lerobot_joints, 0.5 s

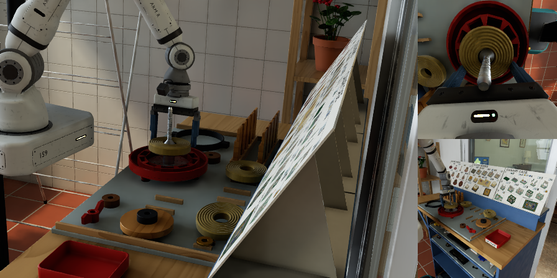R joints -26 24 125 -12 34 -62, 445 155 101, 2 -12 -99, -99 -15 -1, 102. Torso joints 549. Base. Camera 1111 -1098 604, -39 86 -33, 90 43 6
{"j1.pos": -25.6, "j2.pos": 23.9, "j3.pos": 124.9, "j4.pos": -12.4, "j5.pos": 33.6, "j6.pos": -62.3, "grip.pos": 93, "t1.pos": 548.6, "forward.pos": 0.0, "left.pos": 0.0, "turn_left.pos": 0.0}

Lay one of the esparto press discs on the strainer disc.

{"j1.pos": -25.7, "j2.pos": 27.3, "j3.pos": 125.4, "j4.pos": -14.0, "j5.pos": 29.9, "j6.pos": -60.4, "grip.pos": 84, "t1.pos": 548.6, "forward.pos": 0.1, "left.pos": 0.0, "turn_left.pos": 0.0}
